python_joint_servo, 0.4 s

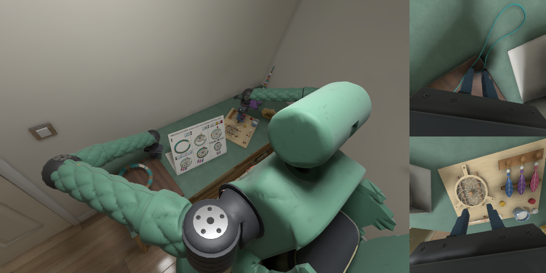R joints 74 80 -102 103 80 -64 2, 621 -612 169, 0 1 -100, 40 -92 -1, 41. L joints 73 31 -111 95 71 -62 28, 707 79 42, 0 0 -100, -69 -72 0, 20. Torso joints 921. Base. Camera 62 371 1130, 42 -49 -76, -61 -78 16
right.servo_j([1.293, 1.396, -1.773, 1.800, 1.403, -1.114, 0.037])
right.gripper.move(0.041)
left.servo_j([1.278, 0.534, -1.945, 1.656, 1.235, -1.080, 0.488])
left.gripper.move(0.020)
torso.move(0.921)
base.move(0.000, 0.000, 0.000)

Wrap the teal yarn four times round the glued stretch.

left.servo_j([1.307, 0.565, -1.960, 1.686, 1.246, -1.078, 0.333])
